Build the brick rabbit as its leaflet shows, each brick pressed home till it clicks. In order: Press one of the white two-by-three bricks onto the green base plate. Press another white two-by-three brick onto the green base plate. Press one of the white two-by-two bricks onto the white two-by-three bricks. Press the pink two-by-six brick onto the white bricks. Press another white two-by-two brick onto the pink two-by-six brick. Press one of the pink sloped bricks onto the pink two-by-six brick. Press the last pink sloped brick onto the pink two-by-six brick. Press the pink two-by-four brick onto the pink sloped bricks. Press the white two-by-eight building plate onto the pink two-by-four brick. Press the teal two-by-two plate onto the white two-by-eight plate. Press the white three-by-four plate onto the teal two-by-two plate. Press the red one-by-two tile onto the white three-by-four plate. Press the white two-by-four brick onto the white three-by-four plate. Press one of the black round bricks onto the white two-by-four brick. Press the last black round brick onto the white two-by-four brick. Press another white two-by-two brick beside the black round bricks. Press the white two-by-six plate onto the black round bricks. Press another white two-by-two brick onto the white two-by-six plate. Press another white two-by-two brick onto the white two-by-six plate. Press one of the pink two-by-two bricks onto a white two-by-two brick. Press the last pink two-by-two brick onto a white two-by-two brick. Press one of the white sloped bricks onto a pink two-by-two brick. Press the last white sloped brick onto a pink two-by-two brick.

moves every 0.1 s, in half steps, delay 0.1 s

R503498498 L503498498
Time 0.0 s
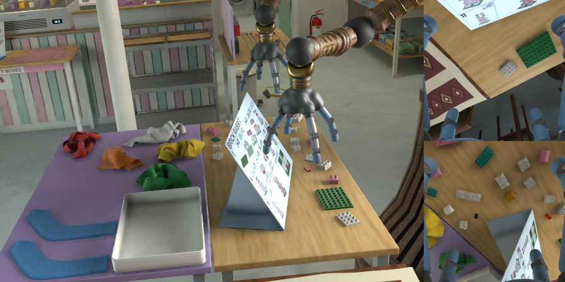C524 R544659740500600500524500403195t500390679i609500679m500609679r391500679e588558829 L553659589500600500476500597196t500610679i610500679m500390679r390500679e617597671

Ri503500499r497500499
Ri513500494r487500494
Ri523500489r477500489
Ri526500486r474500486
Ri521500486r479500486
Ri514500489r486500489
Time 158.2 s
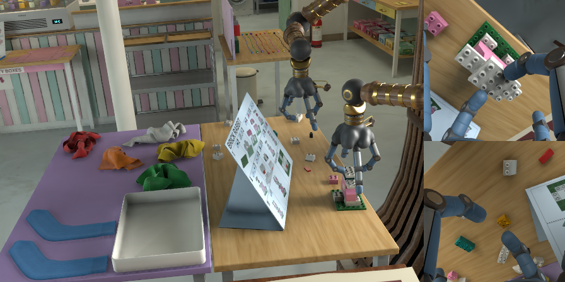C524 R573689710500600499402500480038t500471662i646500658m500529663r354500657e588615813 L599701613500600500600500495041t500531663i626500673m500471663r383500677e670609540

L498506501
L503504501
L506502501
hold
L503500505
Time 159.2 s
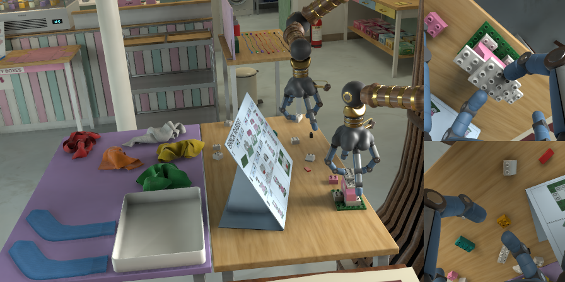C524 R573689710500600499402500480038t500471662i646500658m500529663r354500657e588615813 L599703613500600500600500495041t500531663i626500673m500471663r383500677e670609540

L503512501
L503512501
L503514501
hold
hold
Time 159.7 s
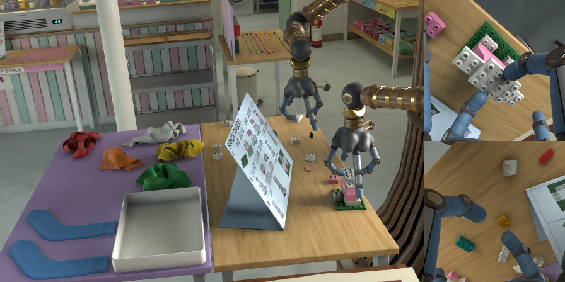C524 R573689710500600499402500480038t500471662i646500658m500529663r354500657e588615813 L599704613499600500600501495041t500531662i626500673m500471661r383500677e670610541

L500504500
L500498500
L503498501
L503498501
hold
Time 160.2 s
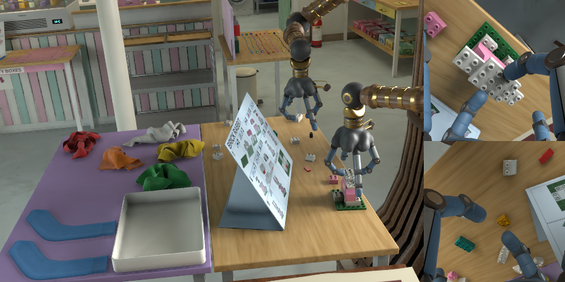C524 R573689710500600499402500480038t500471662i646500658m500529663r354500657e588615813 L599704613500600500600500495041t500531663i626500673m500471663r383500677e670610541

hold
Rt500505500m500495500 Lt500497498i502500499m500505497
L501498502t500501500i501500500m500501500
Rm500495500 Lm500499500
R502502499t500504498i499500501m500493496r503500502 L501496502t500502500m500498500
R502510489t500501500i500500499m500499500r501500500 L502482499t500503500m500497500
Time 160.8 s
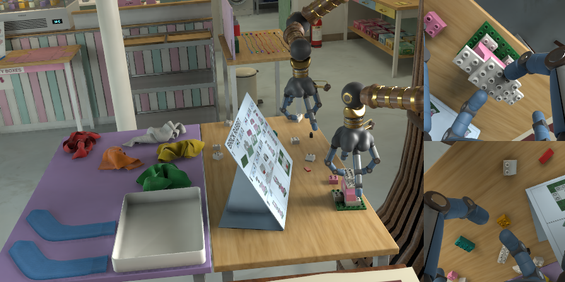C524 R573689710500600499402500480028t500476662i646500658m500524663r354500657e588615813 L599703613500600500600500495042t500532663i626500673m500471663r383500677e670610541

R502522475500498500500t500500501r499500500 L501470487t500504503i508500495m500493503r489500494
R502538451500496500500 L498470461t500502502i512500492r483500490
R503550431501496502500i503500497 L495474434500502500500i509500494m500496503r480500488
R504558421501496502500i503500497e481530419 L491484413i512500491r484500489
R503562417498494501500i503500497e482528418 L489492399i510500491r488500491
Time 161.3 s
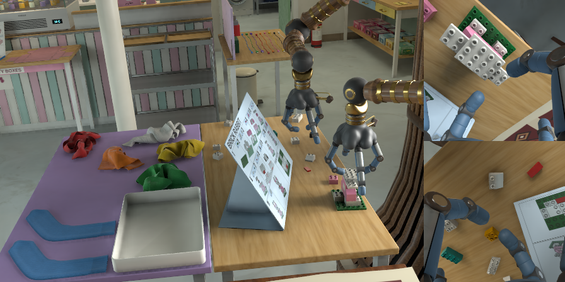C524 R573699697500600501403500477027t500477663i641500662m500523663r354500657e585620802 L598697602500600500600500494052t500535665i636500666m500464666r365500666e674603537

R503560417498494501500e489528417 L488494398i509500492r492500493
R502556422i503500497e492526419 L487492399500502500500t500501501i505500496r494500496
R503550438498496501500i503500497 L486488402i505500496
R503542453i503500498 L485486400i505500496
R501530476 L485486400i503500497
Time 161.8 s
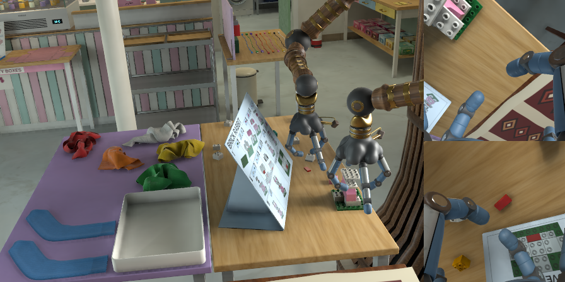C524 R573715676501600501404501473027t500477663i638500664m500523663r354500657e582627780 L594695573500600501600500493053t500536666i643500660m500464666r355500658e681589531

R502520492i505500496 L485488400
R502510499i506500495 L487488399498502501500
R501502502 L485488400e492470491
L485486400
R501498502 L486486402
